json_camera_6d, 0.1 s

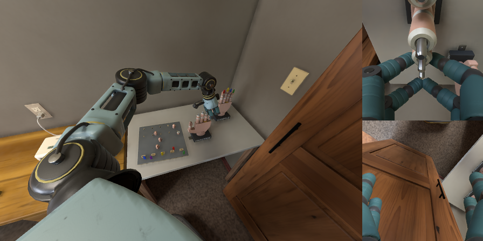R 364 -15 80, 0 70 71, -78 -45 44, 112, tips 19 -66 131, 19 66 131, -19 66 131, -19 -66 131. L 178 -37 689, 31 61 73, -28 -68 68, 12, tips 19 13 130, 19 -15 131, -19 -6 128, -19 6 127. Base. Head 39 46. Camera 652, 0 -70 -72
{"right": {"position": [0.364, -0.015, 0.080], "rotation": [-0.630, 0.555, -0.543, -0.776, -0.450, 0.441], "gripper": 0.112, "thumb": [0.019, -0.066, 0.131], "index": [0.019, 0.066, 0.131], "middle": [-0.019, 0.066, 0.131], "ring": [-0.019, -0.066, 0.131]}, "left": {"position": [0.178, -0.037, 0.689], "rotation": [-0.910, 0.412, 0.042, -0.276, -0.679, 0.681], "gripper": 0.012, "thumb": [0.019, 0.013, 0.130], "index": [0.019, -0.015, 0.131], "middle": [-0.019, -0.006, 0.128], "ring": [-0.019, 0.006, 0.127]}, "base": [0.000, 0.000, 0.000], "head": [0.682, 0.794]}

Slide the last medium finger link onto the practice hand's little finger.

{"right": {"position": [0.364, -0.015, 0.080], "rotation": [-0.630, 0.555, -0.543, -0.776, -0.450, 0.441], "gripper": 0.112, "thumb": [0.019, -0.066, 0.131], "index": [0.019, 0.066, 0.131], "middle": [-0.019, 0.066, 0.131], "ring": [-0.019, -0.066, 0.131]}, "left": {"position": [0.178, -0.028, 0.698], "rotation": [-0.910, 0.413, 0.042, -0.277, -0.679, 0.680], "gripper": 0.000, "thumb": [0.019, 0.003, 0.127], "index": [0.019, 0.001, 0.124], "middle": [-0.019, 0.001, 0.125], "ring": [-0.019, -0.001, 0.124]}, "base": [0.000, 0.000, 0.000], "head": [0.679, 0.794]}
